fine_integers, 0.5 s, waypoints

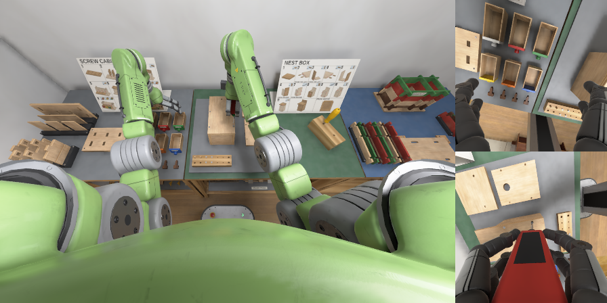R 539 -28 277, 2 -1 -100, -99 16 -2, 34, tips 19 -24 146, 18 26 145, -18 27 146, -18 -23 145. L 550 312 224, 1 0 -100, 26 -96 0, 126, tips 19 89 137, 18 -89 137, -18 -89 137, -18 89 137. Base. Head 0 65. Camera 91 1 795, 42 0 -91, 0 -100 0
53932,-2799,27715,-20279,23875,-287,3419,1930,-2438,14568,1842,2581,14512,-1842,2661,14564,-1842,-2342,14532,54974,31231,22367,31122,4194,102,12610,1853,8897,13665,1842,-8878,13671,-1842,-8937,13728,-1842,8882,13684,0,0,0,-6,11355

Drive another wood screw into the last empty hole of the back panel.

53936,-2903,26427,-20296,23962,-193,1931,1876,1569,12290,1842,-2683,11136,-1842,-2726,11088,-1842,2657,11220,55119,31231,22287,31136,4195,72,12610,1853,8889,13669,1842,-8885,13663,-1842,-8931,13736,-1842,8920,13611,-14,-19,0,-2,11353
